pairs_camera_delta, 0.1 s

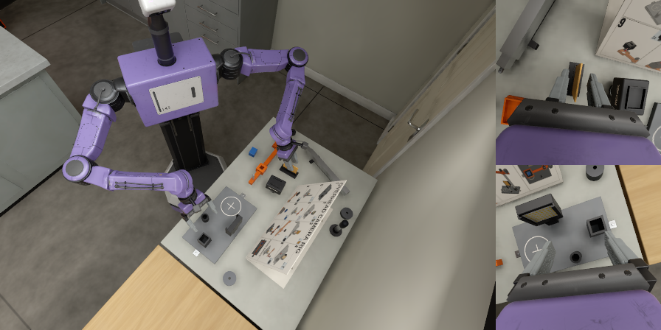R -173 215 1061, 34 75 57, -70 61 -38, 94. L 208 -3 1246, 35 65 67, -54 73 -42, 37. Base. Camera 1166, 5 -47 -88

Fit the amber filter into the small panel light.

R: position x=+0 y=+0 z=+0 | L: position x=+0 y=+0 z=+0 grip=-37
